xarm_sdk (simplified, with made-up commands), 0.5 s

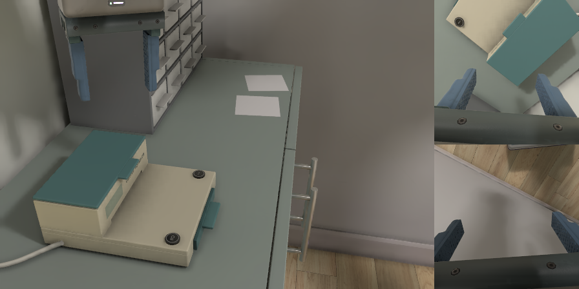R 359 -239 941, 0 0 -100, 0 100 0, 110. L 298 866 970, 2 3 -100, -8 100 3, 74. Camera -207 929 1190, 79 -31 -53, -36 -93 1
right.set_servo_cartesian([359.3, -238.5, 941.2, -179.9, -0.1, -180.0])
right.set_gripper_position(850)
left.set_servo_cartesian([297.8, 865.6, 970.4, 178.1, 1.3, -175.4])
left.set_gripper_position(571)

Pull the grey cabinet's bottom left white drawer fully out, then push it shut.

right.set_servo_cartesian([359.4, -238.6, 941.1, -179.9, -0.1, -180.0])
left.set_servo_cartesian([346.0, 806.2, 924.1, 172.2, 11.4, -158.8])
left.set_gripper_position(572)
